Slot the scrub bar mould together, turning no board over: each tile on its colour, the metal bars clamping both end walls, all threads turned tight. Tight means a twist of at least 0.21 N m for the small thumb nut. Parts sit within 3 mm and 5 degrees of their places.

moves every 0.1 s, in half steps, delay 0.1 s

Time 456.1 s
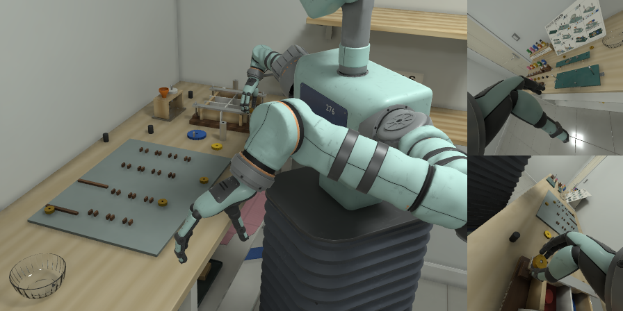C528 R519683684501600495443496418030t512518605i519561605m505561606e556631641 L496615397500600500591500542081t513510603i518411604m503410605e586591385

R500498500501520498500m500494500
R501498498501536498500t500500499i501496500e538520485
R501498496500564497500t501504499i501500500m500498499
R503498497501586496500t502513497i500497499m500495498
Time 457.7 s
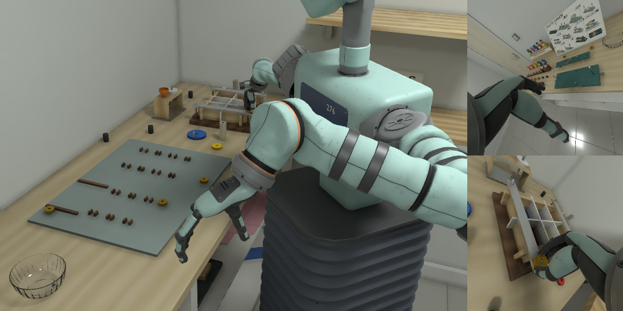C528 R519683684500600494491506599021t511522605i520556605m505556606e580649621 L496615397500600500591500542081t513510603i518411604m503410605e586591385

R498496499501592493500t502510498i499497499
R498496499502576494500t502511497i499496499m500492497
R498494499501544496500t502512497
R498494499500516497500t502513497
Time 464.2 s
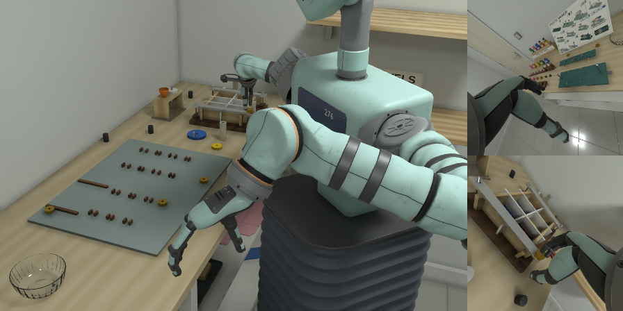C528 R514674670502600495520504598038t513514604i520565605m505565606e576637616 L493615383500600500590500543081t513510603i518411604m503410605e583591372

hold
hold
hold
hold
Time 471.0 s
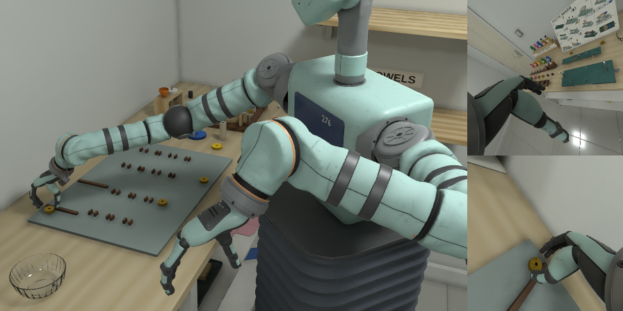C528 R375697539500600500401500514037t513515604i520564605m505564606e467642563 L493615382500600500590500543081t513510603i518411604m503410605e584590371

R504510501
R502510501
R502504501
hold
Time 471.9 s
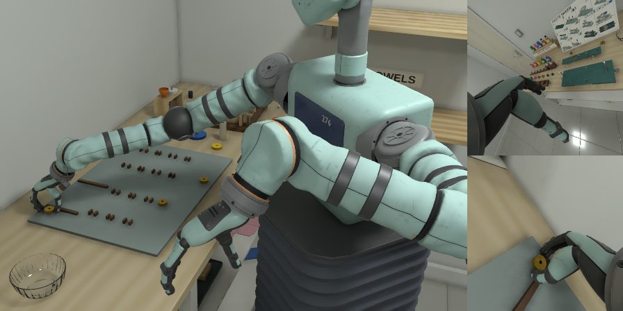C528 R375699539500600500401500515037t513515604i520564605m505564606e467642562 L493615382500600500590500543081t513510603i518411604m503410605e584590371

R504496501t500505500i500495500m500495500
R507496501
Ri500495500m500494500
Rt500504500i500494500m500494500
Rt500504500i500494500m500494500
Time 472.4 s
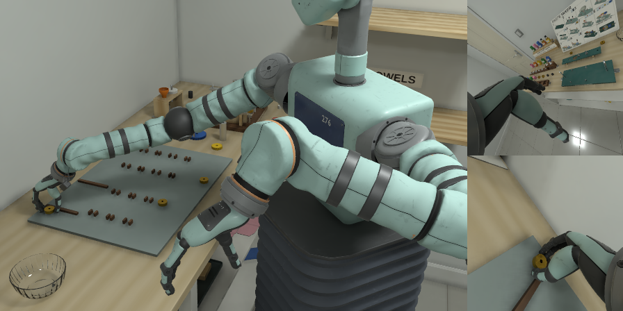C528 R376699539500600500401500515027t513519604i520559606m505558606e468643563 L493615382500600500590500543081t513510603i518411604m503410605e584590371

Ri500494500m500494500
Rt500499500i500500499m500497500
Rt501510498i499495498m500496498
Rt502521494i498490497m500492496
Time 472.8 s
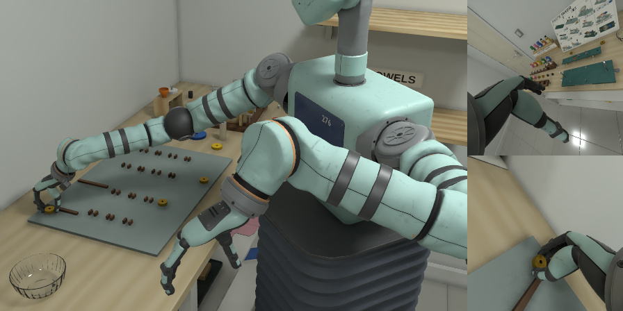C528 R376699539500600500401500515023t513519605i520555605m505554606e468643563 L493615382500600500590500543081t513510603i518411604m503410605e584590371

Rt502525492i498488497m500491495
Rt502519494i499490497m500492496
hold
hold
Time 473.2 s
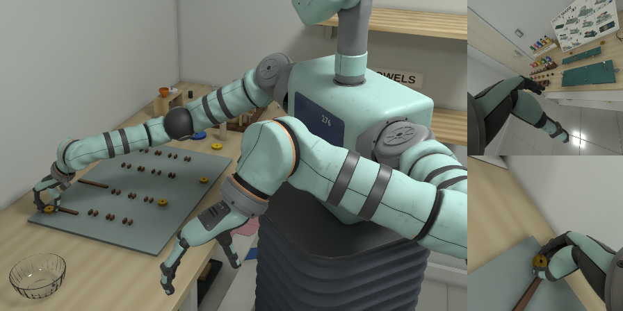C528 R376699539500600500401500515020t513522604i520555605m505553605e468643563 L493615382500600500590500543081t513510603i518411604m503410605e584590371

R502482501
R502468501
R504464501
R504464501
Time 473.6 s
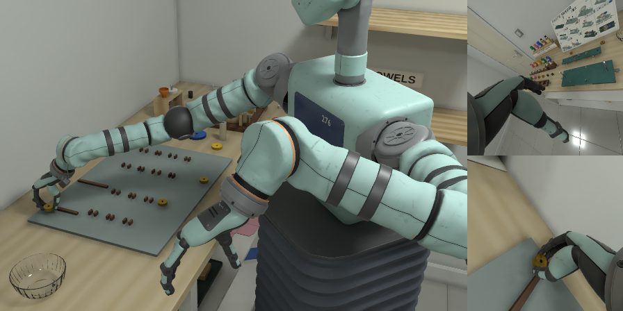C528 R376695539500600500401500515020t513522604i521555605m505553605e468642565 L493615382500600500590500543081t513510603i518411604m503410605e584590371

R502476501t502519494
R502490501t503522492i497488496m499491496
Rt503524491i497487495m499490495
Rt503525490i497486495m500489495
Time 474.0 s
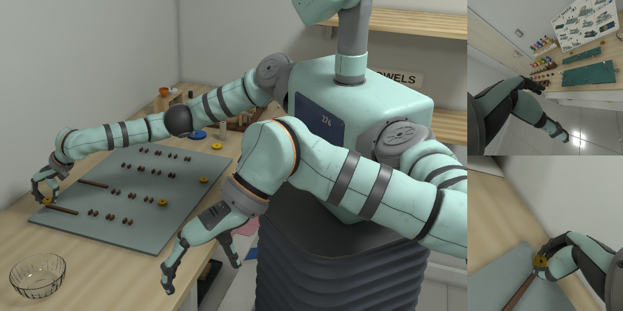C528 R376692539500600500401500515019t513522604i520555605m505553605e468642565 L493615382500600500590500543081t513510603i518411604m503410605e584590371

Rt503525491
B494494500
B483483499
B472473499
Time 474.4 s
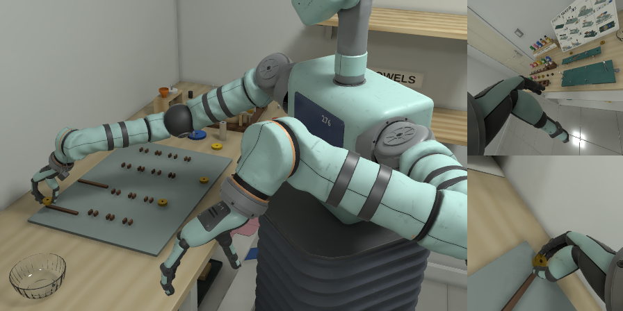C528 R376692541501600501401501515019t513522604i520555605m506553605e469642570 L493616382500600501590499543081t513510603i518411604m503410605e585590376

B466466498
Rt502518494i499489497m499493497 B464464498
Ri499490497 B468468499
B476476499
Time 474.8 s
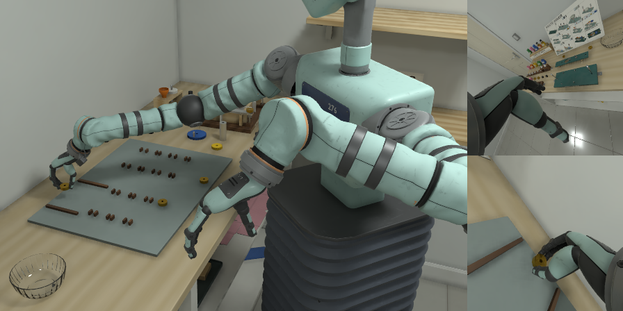C528 R385691564500600499401500516019t513522604i520555605m505553605e477642590 L501613406500600499591501542081t513510603i518411604m503410605e592590395

B488488499
hold
hold
hold
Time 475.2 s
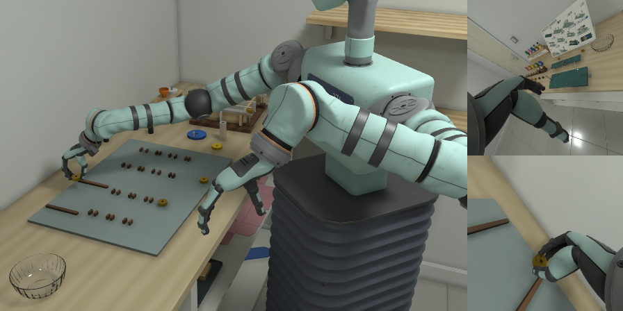C528 R387692569500600500401500516019t513522604i520555605m505553605e478642594 L503615410500600500591500542081t513510603i518411604m503410605e593591399

hold
hold
hold
hold
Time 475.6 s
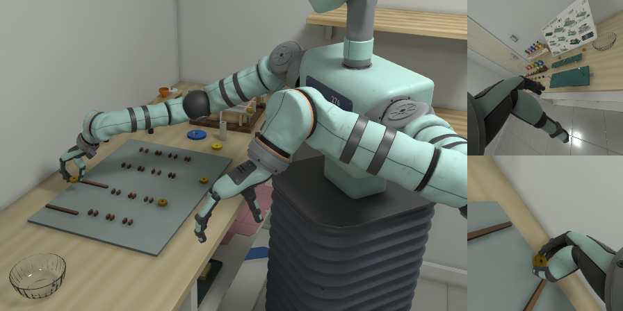C528 R387692569500600500401500516019t513522604i520555605m505553605e478642594 L503614411500600500591500542081t513510603i518411604m503410605e593590399

hold
hold
R503492500
R505476504
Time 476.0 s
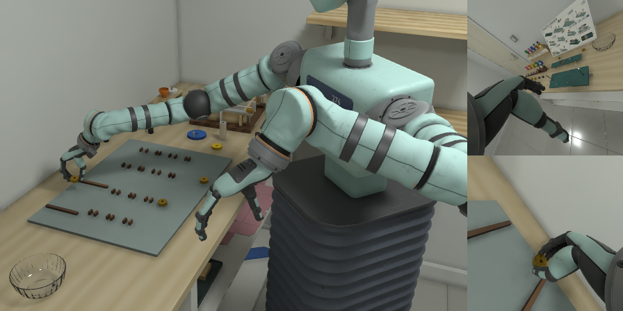C528 R386692569500600500401500516019t513522604i520555605m505553605e478642594 L502615410500600500591500542081t513510603i518411604m503410605e593590399

R508458509
R517442527500502500500
R530438545500506500500
R541454567500508500500t503520493i498488496m500492497
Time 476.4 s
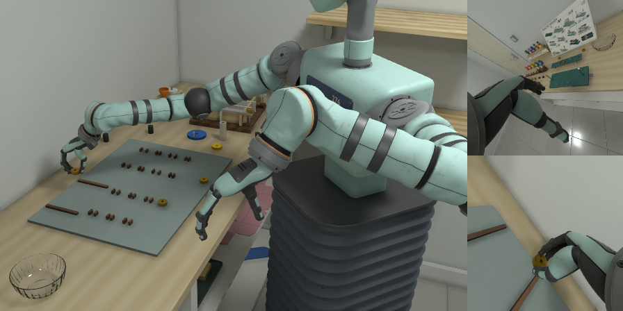C528 R389682573500600500401500517019t513522604i520555605m505553605e480642602 L502615410500600500591500542081t513510603i518411604m503410605e593590399

R551474583498510499500t503523492i498486495m500491496
R555488588498510499500t503525491i498485495m500490496
R556494589500510500500
R556498589501510498500
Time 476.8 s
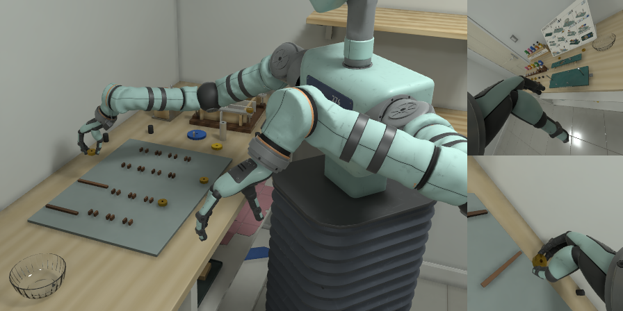C528 R400678590500600499403500524019t513523604i521555605m505553605e491644620 L502615410500600500591500542081t513510603i518411604m503410605e593590399

R556498589501510498500
R556498587500510500500
R556498587500510500500
R556498589500510497500
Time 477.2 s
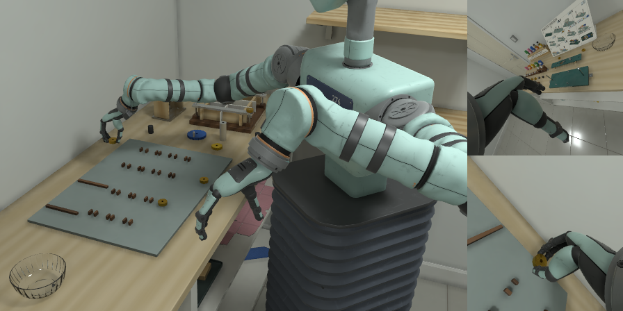C528 R410678607499600500405500530019t513523604i521555605m505554605e500643632 L502615410500600500591500542081t513510603i518411604m503410605e593590399

R555496588500510497500e558476555
R556496587501510498500
R556498587500510500500
R554498585500510500500
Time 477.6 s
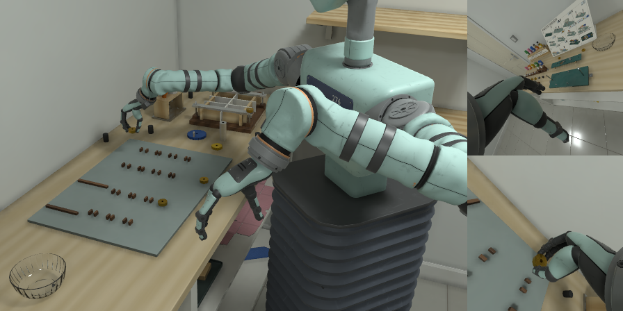C528 R424678629500600499408500538019t513523604i521555605m505554605e518638647 L502615411500600500591500542081t513510603i518411604m503410605e593590399

R554498585501510498500
R556496587501510498500
R556496587501510498500
R554498585500512500500
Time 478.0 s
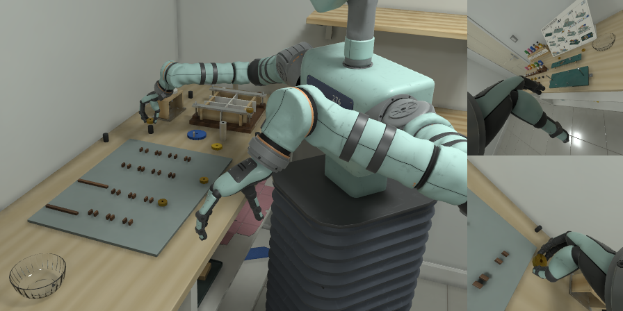C528 R436678649500600499411501545019t513523604i521555605m505554605e531634653 L502615411500600500591500542081t513510603i518411604m503410605e593590399

R554498585502512501500
R556496587503510500500t504525491
R556496587501510498500
R554498585500510500500
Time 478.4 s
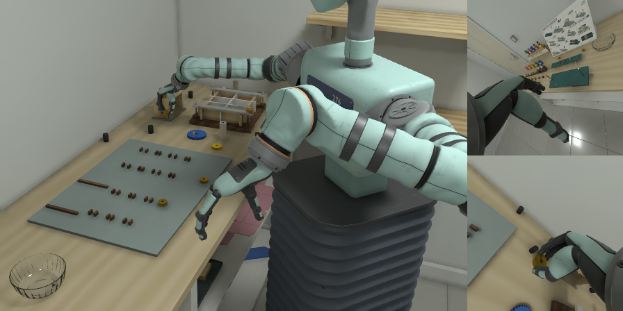C528 R446678666500600499414500551019t513523604i521555605m505554605e541633655 L502615411500600500591500542081t513510603i518411604m503410605e593590399

R554498585500510500500
R556496587501510498500
R554496585503510500500
R546496573502508501500
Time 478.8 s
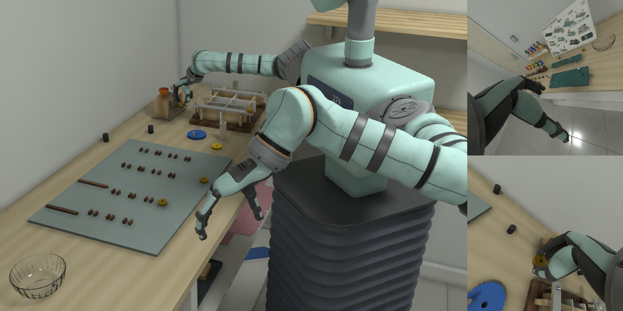C528 R459678688501600499419501558019t513523604i521555605m505554605e550631656 L502615411500600500591500542081t513510603i518411604m503410605e593591399

R539498557500506500500
R528500541501506498500
R518500525
R508498509
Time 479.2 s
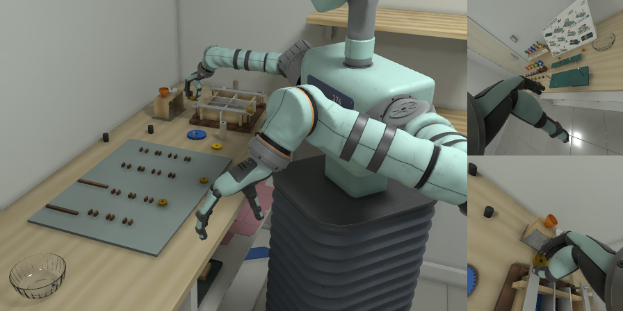C528 R466678699500600499421501562019t513523604i521555605m505554605e552631656 L503615411500600500591500542081t513510603i518411604m503410605e593591399

hold
hold
R503496500
R503496500
hold
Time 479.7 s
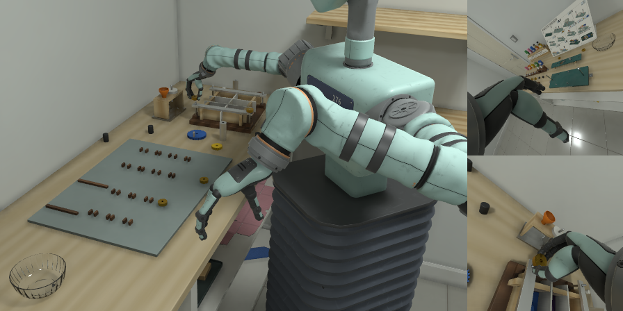C528 R467678700501600500422501562019t513523604i521555605m505554605e553631656 L502615411500600500591500542081t513510603i518411604m503410605e593591399

hold
R505498504496502502500
R508500506495502503500t504525490i496484494
R505500504
R503498500499500502500
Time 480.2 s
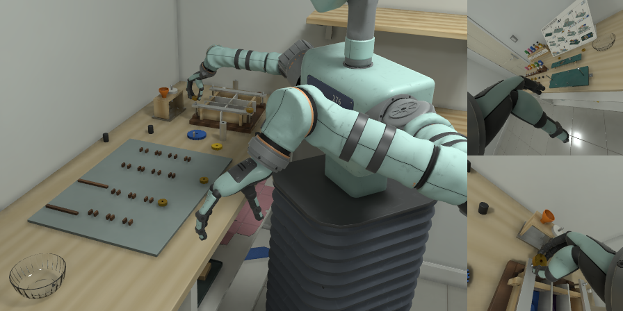C528 R468679701499600497422501563019t514523604i520555605m505554605e553631656 L502615411500600500591500542081t513510603i518411604m503410605e593591399

hold
Rt503522492i498486495m500492497
Rt502517494i499488496m500495498
hold
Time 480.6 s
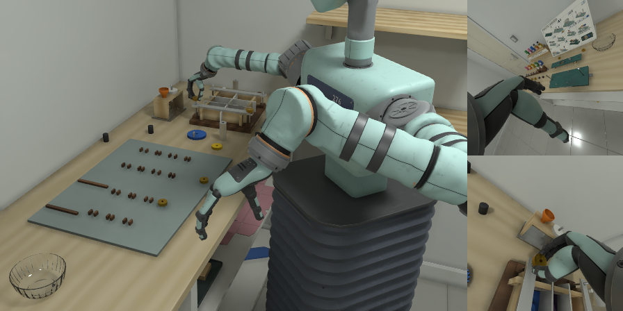C528 R468679701499600497422501563019t514523604i519555605m505553605e553631656 L502615411500600500591500542081t513510603i518411604m503410605e593591399

hold
R502496501497500500500
R502498501496500502500
R503498500
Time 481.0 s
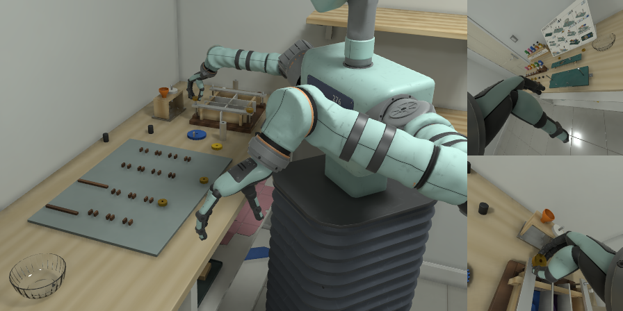C528 R468679701499600495422502563020t514522604i520555605m505553605e552631656 L502615411500600500591500542081t513510603i518411604m503410605e593591399

R503498500
R501498498
R501500498
R503502500
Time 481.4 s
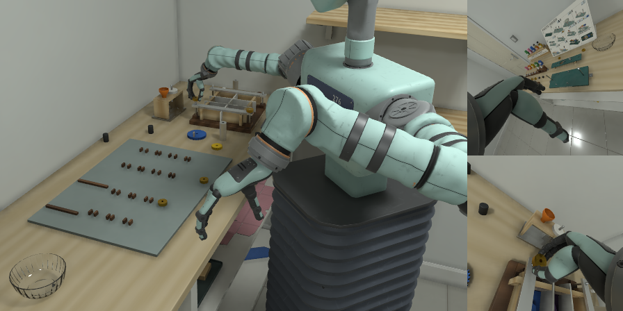C528 R468680701498600495422502563020t514522604i520555605m505553605e552632656 L502615411500600500591500542081t513510603i518411604m503410605e593591399

hold
R501498498
hold
hold
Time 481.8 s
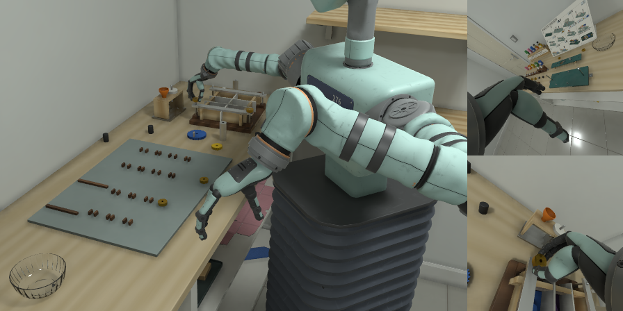C528 R468681701498600495422502563020t514522604i520555605m505553605e552632656 L502615411500600500591500542081t513510603i518411604m503410605e593591399

hold
hold
R503498500
R503502500
R501504498
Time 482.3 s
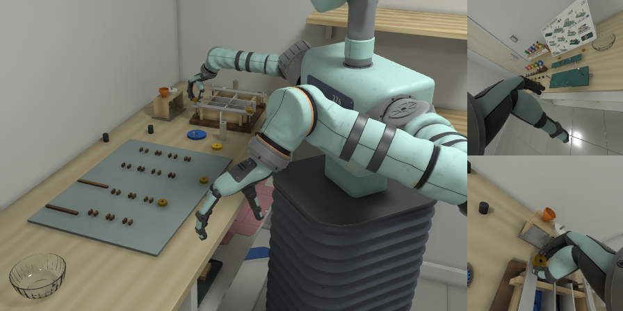C528 R468681701498600495422502563020t514522604i520555605m505553605e552633655 L502615411500600500591500542081t513510603i518411604m503410605e593591399

R501504498
R503504500t501518495
hold
R501496498
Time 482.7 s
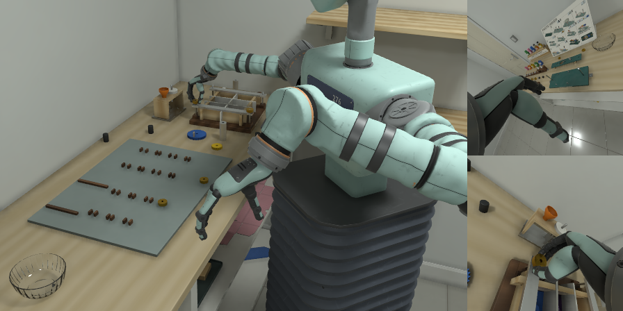C528 R468683701498600495422502563020t513522604i520555605m505553605e552633655 L502615411500600500591500542081t513510603i518411604m503410605e593591399

hold
hold
R503494500500516500500t502515496i499491497m500496499
R503494500500536500500t501512497i499492498m500498500
R501494498500556497500t502510497i499493498e486504499
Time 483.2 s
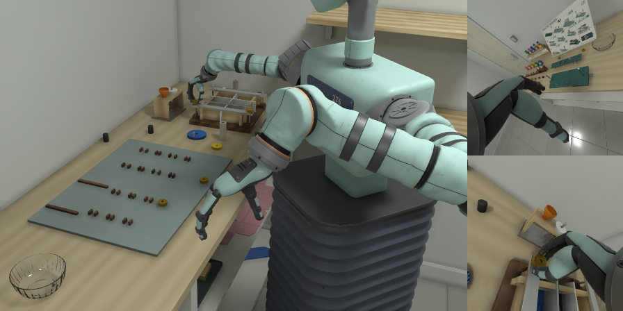C528 R468682701498600495428502570020t512522604i520555605m506553605e552633655 L502615411500600500591500542081t513510603i518411604m503410605e593591399

R501494498498572496500t502509498i499494499m500499500
R501494498498580496500t503508498
R501494498498582496500m500498499
R500494500498582496500t504509498
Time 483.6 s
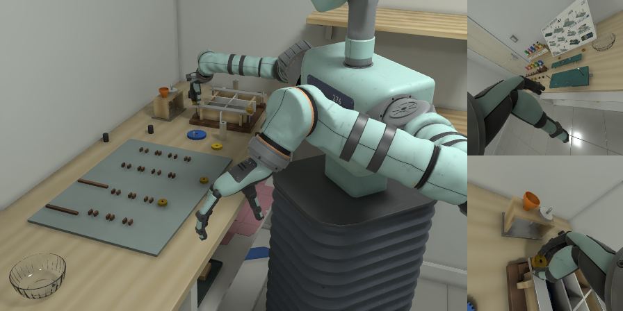C528 R468682701498600495475505597020t511521604i521555606m506554606e544635654 L502615411500600500591500542081t513510603i518411604m503410605e593590399

R500494500499582494500
R500494500499582494500
R498494499498582496500m500499500
R500494500498580496500
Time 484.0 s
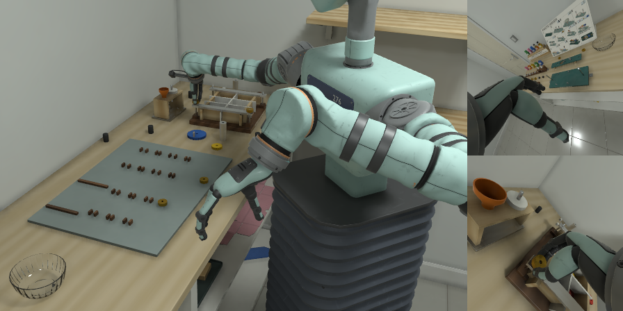C528 R468682701498600495537505593021t511520604i520554605m506554605e527637650 L502615410500600500591500542081t513510603i518411604m503410605e593590399

R500494500498574496500t505510498
R501496498498546496500t505509498i499496498
hold
Rt505508498
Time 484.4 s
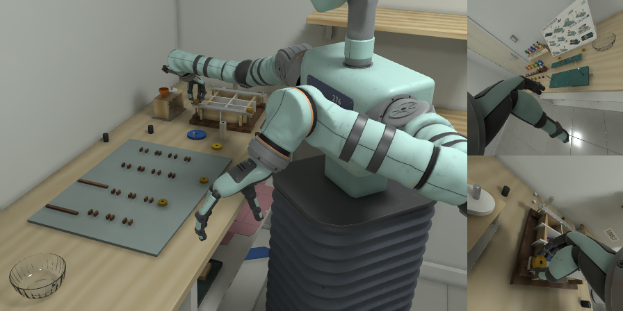C528 R468682701498600495572505569021t511521604i520554605m506554606e515635646 L502615410500600500591500542081t513510603i518411604m503410605e593590399

Rt505510498i499495499m500497499
R500496500499496502500t504509498
R498496499500484503500t501503500i500498500m500499500
R500496497500464503500t500499500i500501500m500501500
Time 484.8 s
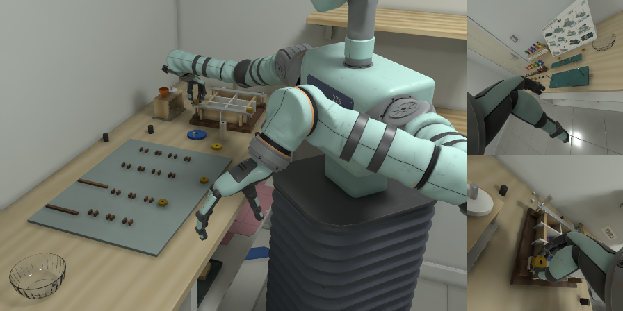C528 R468682701498600495571505571021t512521604i520555605m506554606e517636647 L502615410500600500591500542081t513510603i518411604m503410605e593590399

R500496497499434504500t500498500m500502500
R501498498501408506500t500498500i500501500m500502500
R501498498501398506500t500497500i500502500m500502500
R501496498501396506500i500503500m500503500
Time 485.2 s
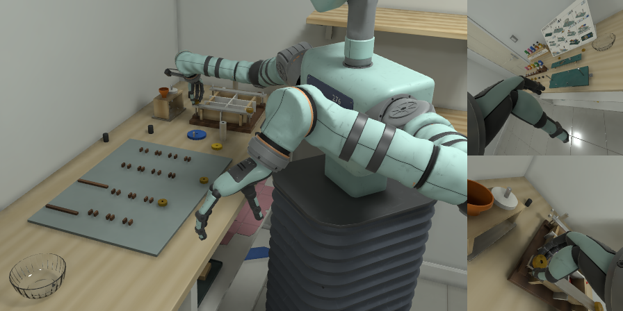C528 R468682701498600495523505597025t512519604i520557606m505557606e536636653 L502615411500600500591500542081t513510603i518411604m503410605e593590399

R503496497501394506500
R503496500502394507500m500503500
R503496500501396508500
R504496501499398507500t500501500m500502499
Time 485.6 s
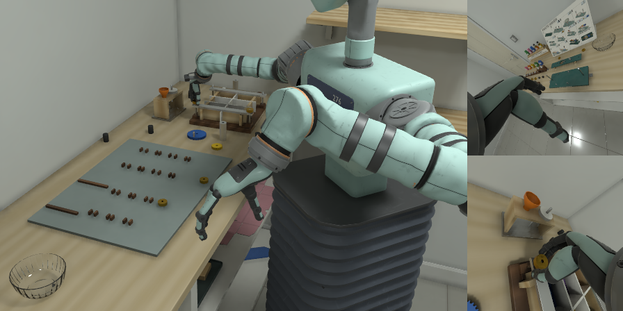C528 R467682700499600495454504589030t512517604i520559606m505560606e549634655 L502615410500600500591500542081t513510603i518411604m503410605e593590399

R503496503501396506500t501501500i500501500m500501499
R500498503502396507500
R499498502502398507500m500499500
R500498500502400507500
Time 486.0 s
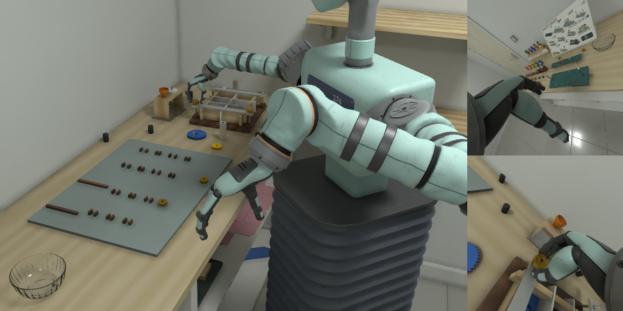C528 R468682701499600495402500520030t512518604i520560606m505561605e546635655 L503615411500600500591500542081t513510603i518411604m503410605e593590399

R501496498501416506500
R500496500502434504500
R501494498502458501500
R504492495501482498500
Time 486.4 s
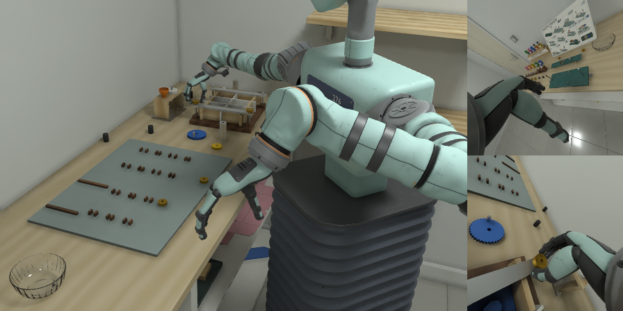C528 R467683701497600495407495463030t512518604i520560606m505560605e523627653 L502615411500600500591500542081t513510603i518411604m503410605e593590399

hold
hold
Ri500498500
R500498500500502500500t500505500i500494500m500495500
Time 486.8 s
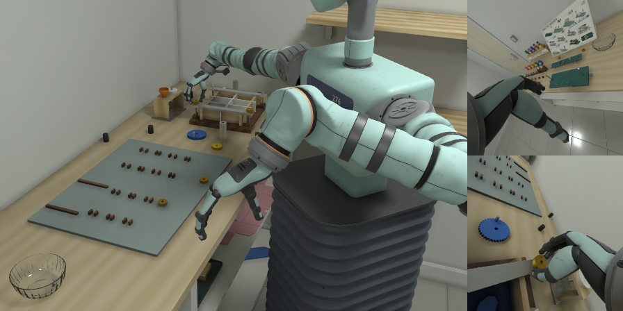C528 R468682701498600495409496459030t512518604i520560606m505560605e522627653 L503615411500600500591500542081t513510603i518411604m503410605e593590399

R500498500500508500500
R500496500501520498500m500495500
R503496500500536497500t501505499i499497499m500498499
R503496500500564497500t502517495i498492497m500494497
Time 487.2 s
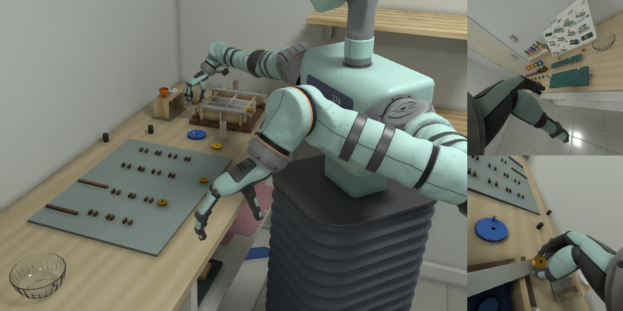C528 R467682701499600495405497470023t512520605i520556606m505555605e532632654 L502615411500600500591500542081t513510603i518411604m503410605e593590399

R503496500498590496500t503527490i498487495m499490495
R503496497498600499500t504524491i498488496e589500508
R501494496498600499500t504523492i498487496
R498494496497600497500t504521492m500492497
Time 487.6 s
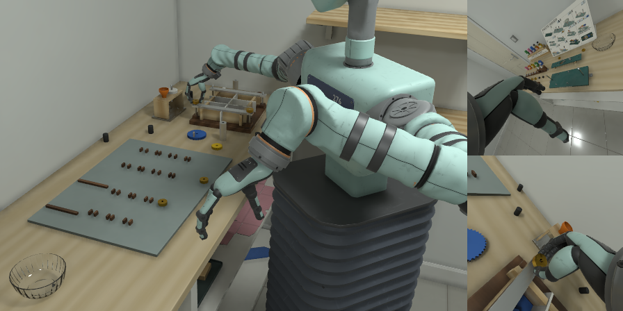C528 R468683701499600495407501536018t511524604i520555605m505554604e551631656 L503615411500600500591500542081t513510603i518411604m503410605e593591399

R498496496497600497500t504519494e501480506
R500494497498602496500t505518494i499489497m500494498
R498494499498602496500t505516495i499490497
R498494499499602494500t505514496i499491498m500495499
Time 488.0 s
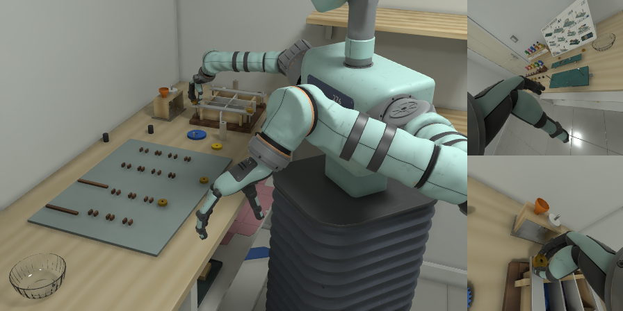C528 R468683701498600494458504590018t510523604i520555605m505554604e547629657 L503615411500600500591500542081t513510603i518411604m503410605e593590399

R498494499498602493500t505513497i498492498m500496499
R498494499498604493500t505512497
R498496499498602493500t505511497i499493498m500497499
R497494500498592493500t504510497i499494498
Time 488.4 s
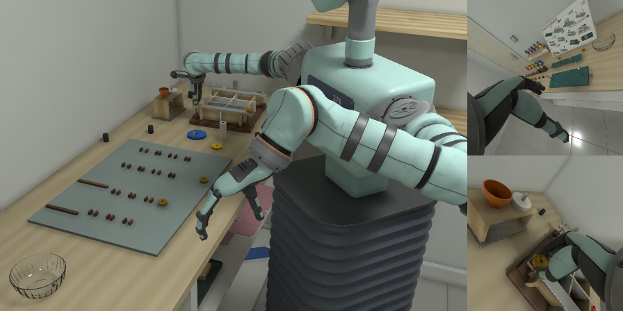C528 R468683701497600495534506594019t511522604i520555605m505554604e529631653 L503615410500600500591500542081t513510603i518411604m503410605e593590399

R498494499497576495500m500498500
R498494499498546496500t505511498
R498494499t505513497i499493498m500496499
Rt506515496i499491498m500495498
